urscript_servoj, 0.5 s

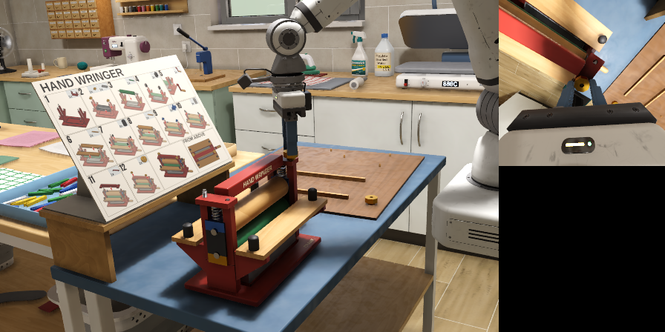R joints -42 18 107 0 55 0, 422 326 218, 0 1 -100, 67 -74 -1, 30. Torso joints 544. Base. Camera -148 1259 528, 56 -77 -30, -82 -57 -6
servoj([-0.7310, 0.3183, 1.8612, 0.0076, 0.9600, -0.0044])
rq_move(185)
set_torso([0.544])
set_base([0.000, 0.000, 0.0000])

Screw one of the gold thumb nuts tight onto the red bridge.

servoj([-0.7314, 0.3187, 1.8613, 0.0054, 0.9588, 0.0843])
rq_move(198)
set_base([0.000, 0.000, 0.0001])
